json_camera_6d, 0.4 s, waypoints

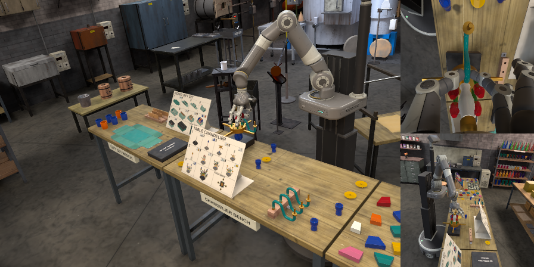R 278 -95 2032, 11 92 38, -75 33 -57, 6, tips 0 -16 175, 30 98 175, 0 13 178, -30 95 176. Base. Camera 1958, -14 -88 -46
{"arm": {"position": [0.278, -0.095, 2.032], "rotation": [0.648, 0.221, -0.729, -0.754, 0.326, -0.570], "gripper": 0.006, "thumb": [0.000, -0.016, 0.175], "index": [0.030, 0.098, 0.175], "middle": [0.000, 0.013, 0.178], "ring": [-0.030, 0.095, 0.176]}, "base": [0.000, 0.000, 0.000]}

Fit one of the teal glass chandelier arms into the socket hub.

{"arm": {"position": [0.279, -0.091, 2.034], "rotation": [0.648, 0.221, -0.729, -0.754, 0.326, -0.571], "gripper": 0.000, "thumb": [0.000, 0.007, 0.163], "index": [0.030, 0.097, 0.176], "middle": [0.000, -0.023, 0.156], "ring": [-0.030, 0.095, 0.176]}, "base": [0.000, 0.000, 0.000]}
